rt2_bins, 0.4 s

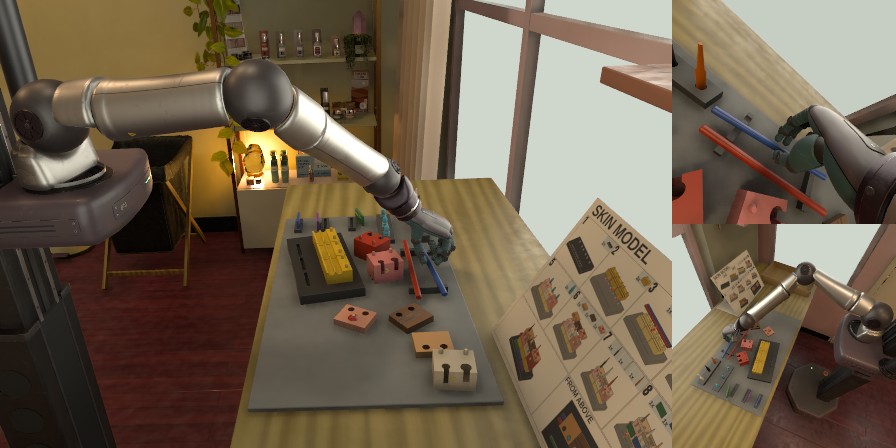R 705 170 42, -1 4 -100, 99 11 0, 13, tips 15 33 125, 24 60 126, 7 61 125, -10 41 66, -21 39 59. Base. Camera 516 -834 615, -1 90 -43, 100 -1 -4

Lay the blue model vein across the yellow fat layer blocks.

0 128 128 127 128 128 128 255 128 131 128 128 125 128 128 124 128 128 128 128 128 128 128 128 128 128
